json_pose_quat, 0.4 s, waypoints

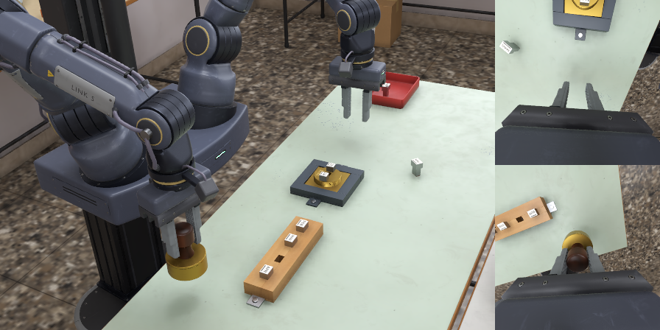R 447 -337 124, 0 0 -100, -12 -99 0, 35. L 436 231 87, 0 1 -100, -99 -16 0, 32. Base. Camera 1064 -891 782, -55 64 -54, 79 61 -7
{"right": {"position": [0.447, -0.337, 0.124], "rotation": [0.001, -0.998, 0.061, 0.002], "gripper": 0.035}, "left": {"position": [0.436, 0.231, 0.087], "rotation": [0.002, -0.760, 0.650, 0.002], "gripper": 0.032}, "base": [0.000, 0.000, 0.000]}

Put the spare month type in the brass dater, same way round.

{"right": {"gripper": 0.025}, "left": {"position": [0.469, 0.080, 0.086], "rotation": [0.002, -0.757, 0.653, 0.002]}}
